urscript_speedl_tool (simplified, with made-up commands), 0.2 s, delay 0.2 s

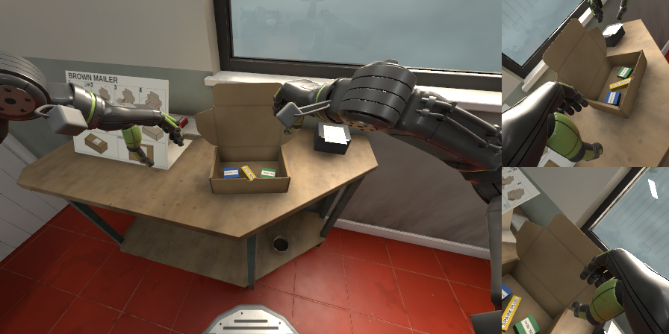R 78 214 387, -14 88 45, -32 -47 82, 37, tips 14 21 124, 21 73 125, 4 73 125, -12 74 122, -28 76 109. L -198 254 321, 12 99 12, -63 17 -76, 64, tips 15 -8 125, 21 -86 126, 4 -86 125, -12 -86 122, -28 -89 109. Base. Head 0 44. Camera 457, 0 69 72, 100 0 0

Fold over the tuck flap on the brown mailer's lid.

right: speedl(in_tool([0.039, 0.166, -0.059, -0.93, -0.13, 0.15]), a=5)
right: rq_move(155)
right: set_thumb([0.000, 0.000, 0.000])
right: set_index([0.000, 0.000, 0.000])
right: set_middle([0.000, 0.000, 0.000])
right: set_ring([0.000, 0.000, 0.000])
right: set_little([0.000, 0.000, 0.000])
left: speedl(in_tool([0.000, 0.000, 0.000, 0.00, 0.00, 0.00]), a=5)
left: rq_move(87)
left: set_thumb([0.000, 0.000, 0.000])
left: set_index([0.000, 0.000, 0.000])
left: set_middle([0.000, 0.000, 0.000])
left: set_ring([0.000, 0.000, 0.000])
left: set_little([0.000, 0.000, 0.000])
set_base([0.000, 0.000, 0.00])
set_head([0.00, 0.00])
